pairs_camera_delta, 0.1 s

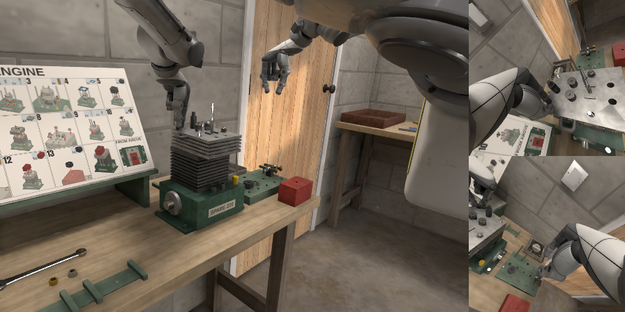R 114 -200 911, -7 95 29, -73 -25 64, 12, tips 15 31 134, 17 70 135, 7 47 80, -11 43 71. L -146 -89 819, -6 96 28, -9 28 -96, 0, tips 17 -41 134, 18 -61 137, 7 -49 68, -11 -47 60. Base. Camera 422, 6 -95 -29

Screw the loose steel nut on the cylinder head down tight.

R: position x=+0 y=+0 z=+1 rotation rx=+0.1 ry=+0.0 rz=-0.1 grip=+1 thumb thumb_x=+0 thumb_y=-1 thumb_z=+0 index index_x=+0 index_y=+0 index_z=+0 middle middle_x=+0 middle_y=+0 middle_z=+0 ring ring_x=+0 ring_y=+0 ring_z=+0 | L: position x=-3 y=+4 z=+1 rotation rx=+1.3 ry=-18.8 rz=-5.6 thumb thumb_x=+0 thumb_y=+1 thumb_z=+0 index index_x=-2 index_y=-5 index_z=+0 middle middle_x=+0 middle_y=+0 middle_z=+0 ring ring_x=+0 ring_y=+0 ring_z=+0 | base forward=+0 left=+0 turn_left=+0.0
